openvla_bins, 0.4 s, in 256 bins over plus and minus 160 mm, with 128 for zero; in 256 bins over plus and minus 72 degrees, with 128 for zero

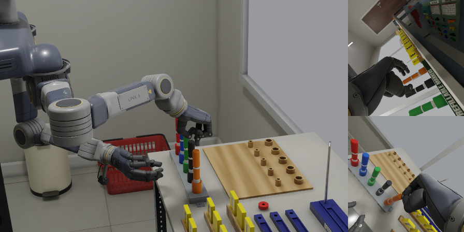R 61 75 1614, 8 90 42, 86 -28 43, 0, tips 27 48 83, 16 52 126, 6 43 80, -10 40 70, -24 38 66. L -48 157 1689, 100 -2 8, -8 -40 91, 33, tips 15 -23 124, 24 -70 125, 6 -71 125, -10 -40 66, -21 -39 59. Base. Camera 905, -4 -91 -41

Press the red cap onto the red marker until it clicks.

126 121 137 128 128 128 0 128 127 128 128 126 128 128 128 123 128 128 127 128 129 126 128 128 128 128 128 128 86 128 128 128 128 128 128 128 128 128 128 128 128 128 128 128 128 128 128
